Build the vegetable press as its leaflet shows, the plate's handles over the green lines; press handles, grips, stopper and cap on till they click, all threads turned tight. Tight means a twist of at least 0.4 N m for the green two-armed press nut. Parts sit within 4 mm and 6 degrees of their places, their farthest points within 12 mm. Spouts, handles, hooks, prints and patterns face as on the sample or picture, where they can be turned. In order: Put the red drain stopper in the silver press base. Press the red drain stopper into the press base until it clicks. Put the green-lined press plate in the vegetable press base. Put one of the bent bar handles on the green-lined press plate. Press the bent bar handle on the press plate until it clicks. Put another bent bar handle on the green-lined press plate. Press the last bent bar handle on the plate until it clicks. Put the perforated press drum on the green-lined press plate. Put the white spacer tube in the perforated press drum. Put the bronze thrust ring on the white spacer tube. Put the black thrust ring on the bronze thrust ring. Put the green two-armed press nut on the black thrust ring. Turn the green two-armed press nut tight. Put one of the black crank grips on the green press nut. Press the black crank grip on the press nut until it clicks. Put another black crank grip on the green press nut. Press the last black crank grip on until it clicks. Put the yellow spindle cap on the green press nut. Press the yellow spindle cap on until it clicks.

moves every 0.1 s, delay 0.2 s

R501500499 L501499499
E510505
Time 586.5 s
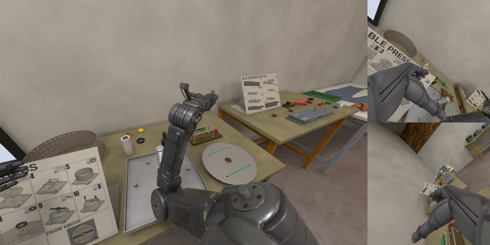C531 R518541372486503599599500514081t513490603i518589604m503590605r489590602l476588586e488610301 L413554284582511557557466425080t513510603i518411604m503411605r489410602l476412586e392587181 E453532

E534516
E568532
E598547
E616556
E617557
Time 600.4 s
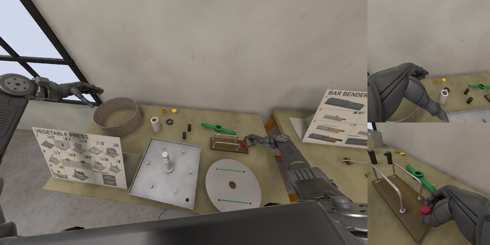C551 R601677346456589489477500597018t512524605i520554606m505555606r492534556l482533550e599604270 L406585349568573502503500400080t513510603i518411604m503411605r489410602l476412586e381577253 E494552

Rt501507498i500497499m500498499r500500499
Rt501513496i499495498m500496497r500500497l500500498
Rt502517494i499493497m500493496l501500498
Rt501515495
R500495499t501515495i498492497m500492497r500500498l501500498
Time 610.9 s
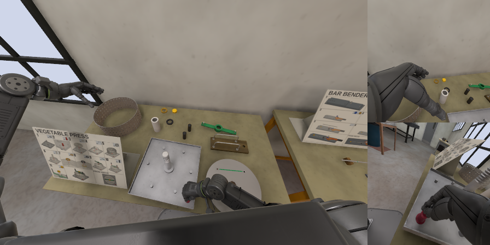C551 R506670268492597477405500532000t513540603i520543606m504535602r492535548l482534543e593616232 L406586349568573502503500400080t513510603i518411604m503411605r489410602l476412586e381577254 E494552

R502463498i499497499r500500502l500500502
R501472499r500500503l500499502
Rl501499502
Ri499497499
R501498499r500499501
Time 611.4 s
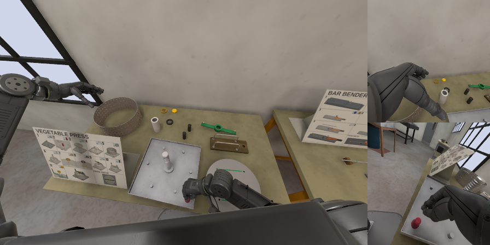C551 R506655268492597477405500532000t514538603i521543606m505537603r492535549l482534544e595615234 L406585349568573502503500400080t513510603i518411604m503411605r489410602l476412586e381577254 E494552

Rl500500501
hold
hold
Rt499499499 B496495505
Rm500504502 B489485515
B481474526
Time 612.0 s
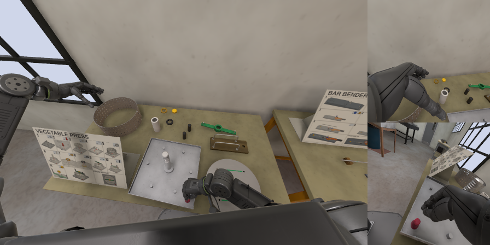C551 R506654268492597477405500532000t514538603i521543606m505537603r492534551l482534546e595615234 L406586349568573502503500400080t513510603i518411604m503411605r489410602l476412586e381577254 E494552

B474465534
B469457541
Rm500504502 B465452546
B464449549
B464450549
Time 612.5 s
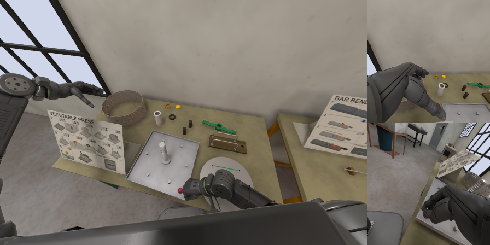C551 R507654268492597477405500532000t514537602i521543606m504536603r492534551l482534546e594614234 L407585349568573502503500400080t513510603i518411604m503411605r489410602l476412586e379577257 E494552

B466452547
B469457543
B473463536
Rt500499500 B479472527
Rm499504502 B487482517
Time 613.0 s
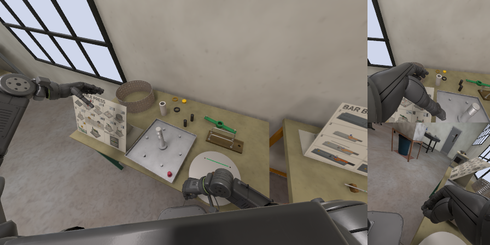C551 R505654268492597477405500532000t514537602i521543606m504537603r492534551l482534546e592615235 L406585349568573502503500400080t513510603i518411604m503411605r489410602l476412586e379577258 E494552

B495493507
hold
hold
Rt500501500m500501501
hold
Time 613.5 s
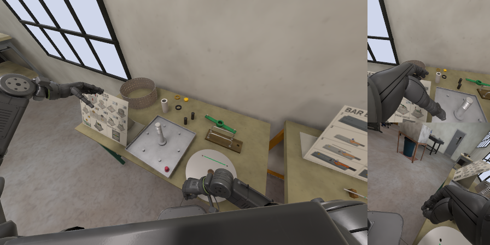C551 R506654268492597477405500532000t514536602i521542605m503539604r492534551l482534546e595615234 L406586349568573502503500400080t513510603i518411604m503411605r489410602l476412586e381577254 E494552

Rm501500500
hold
hold
hold
Rt501502500
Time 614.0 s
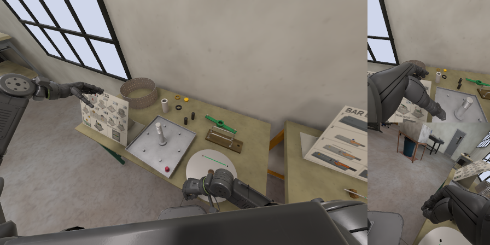C551 R506654268492597477405500532000t513536602i521542605m504540605r492534551l482534546e595615234 L406585349568573502503500400080t513510603i518411604m503411605r489410602l476412586e381577254 E494552

hold
hold
Ri499498499
hold
Rm500499499 Li499500500m500506500r500501500
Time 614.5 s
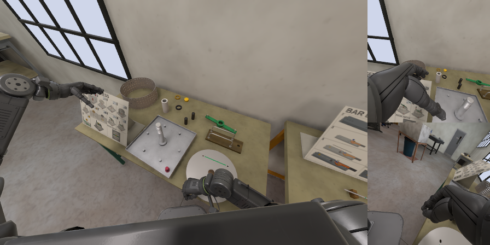C551 R506654268492597477405500532000t514536603i521542605m504540605r492534551l482534546e595615234 L406585349568573502503500400080t513510603i518411604m503411605r489410602l476412586e381577254 E494552

Li498500500m500528495r500517501l501507503
Li496500500m501547477r501544490l503531505
Li496500500m502543464r502553464l506551488
Lm502524467r502537457l505546464
Lm501507481r501513468l505522461
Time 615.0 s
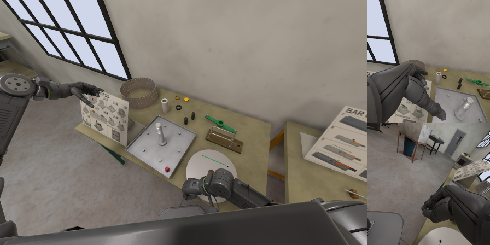C551 R506654268492597477405500532000t514536603i520542605m504540604r492534551l482534546e595615234 L406586349568573502503500400067t513510603i515411604m503450592r490442599l478433591e381577254 E494552

Lm500502493l501503476
Lm500500495r500500497l499498493
Rm500499500 Lr500500498l500500498
Rt500496501i500504502m500498498
Rt500485503i500520504m499492487r500500501 Lr500499497l500500499
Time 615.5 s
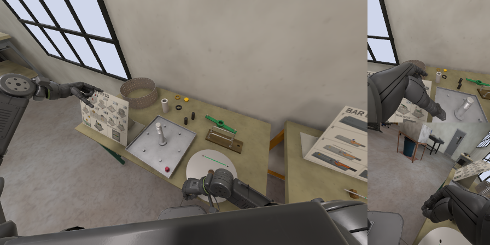C551 R506654268492597477405500532000t514536603i520542605m504540604r492534551l482534546e595615234 L406586349568573502503500400060t513511603i513412604m505463564r491467559l482467551e381577254 E494552

Rt500468503i497535502m500491471r500500502l500500501 Ll500500499
Rt499464501i494538498m500498465r500499503
Rt499467497i493527496m501503475l500500501
Rt500480496i496515496m501505487r500499502l500500501
Ri497507497r500500502l500500501
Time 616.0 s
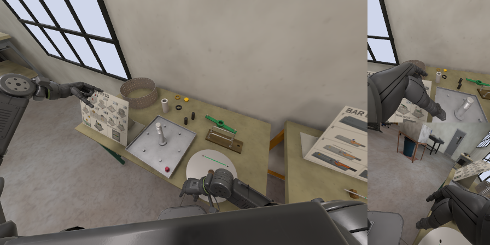C551 R506654268492597477405500532039t513503606i517579607m504532571r492534553l482534547e595615234 L406586349568573502503500400060t513511603i513412604m505463562r491466556l482467550e381577254 E494552

Rt500497499m501502498l500499503
hold
hold
hold
R513502507499504502500t500504502i500496502 L511507492500499500500t500499500i500501500
R525505515497509503500 L522517486500498500500t500490503i500510503m500500499r500500499l500500499
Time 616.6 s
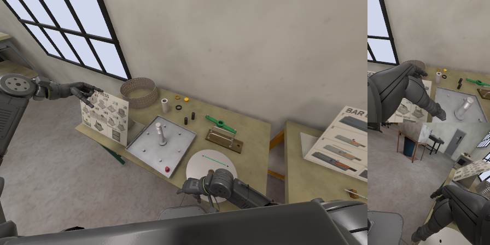C551 R506654268492597477405500532061t513489603i513589603m506537563r492533555l482533550e595615234 L406586349568573502503500400060t513511603i513412604m505463562r491466556l482467550e381577254 E494552

R540508524495514505500t500503501 L535527478500497501500t500498500i500501500m501500500r500500499l501500500
R551510530493518507500 L543533473500497501500t500499500r501500500
R557511534493520508500 L547536470500496501500r500500501l500500501
R560512537493521508500e532468500 L548538469500496500500
R560512537493522508500 L548538469500496500500m499500500
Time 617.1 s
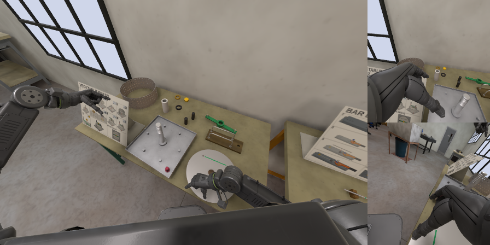C551 R516656275484595473410497544055t513493604i513585605m506537563r492534555l482533550e604608234 L415593344568574504506500400053t513507604i513419606m506463562r492466555l482467550e380579246 E494552

R559512537493522507500 L548539468500497500500
R559512537493522507500 L548538468500497500500
R559512536492521507500 L548538468500497500500
R559512536492521508500 L548538469500496500500
R559512536493521508500 L547538469500496500500
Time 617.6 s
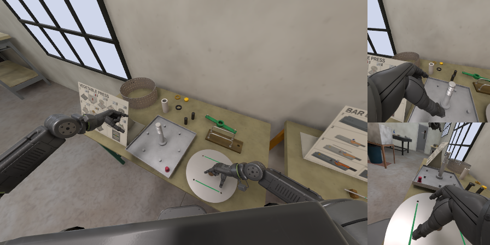C551 R539661290465589471428495569055t513493604i513585605m506537563r492534555l482533550e615596234 L435609332566574508512500401054t513507604i513418606m505463562r492466556l482467550e379582236 E494552

R556512534493522508500 L547538469500496501500
R553512531493521508500 L547538469500496501500
R547512528493520507500 L547539469500496501500
R540513524494517506500 L546539470500495501500
R529517517496511504500 L546539469500496501500
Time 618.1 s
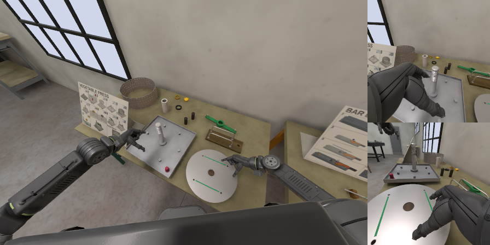C551 R560665304448582474450496586055t513493604i513585605m506537563r492534555l482533550e614597234 L452624321566575511517500401054t513507604i513418606m505463562r492466556l482467550e386596230 E494552

R519520511 L546538469500495501500
R510516506499502500500 L547538469500496501500
L547539469500496501500
R501503500 L546539469500496501500
L546539469500496500500
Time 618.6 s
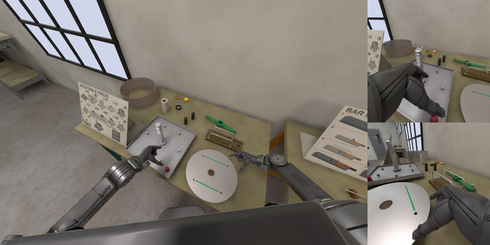C551 R574672314438576479467500594055t513493604i513585605m506537563r492534555l482533550e609603238 L474642308564575516524500403054t513507604i513418606m505463562r492466556l482467550e405614218 E494552

L546539469500496500500
L546539470500495501500
L542537472500496501500
L537535475500496501500e548499476
L526532481e535498485
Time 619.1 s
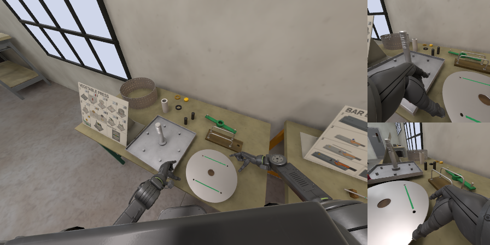C551 R574673314439576479467500594055t513493604i513585605m506537563r492534555l482533550e608603239 L491657298562576519529500404054t513507604i513418606m505463562r492466556l482467550e429621204 E494552

L517530487
L507521493
hold
L500504499
hold
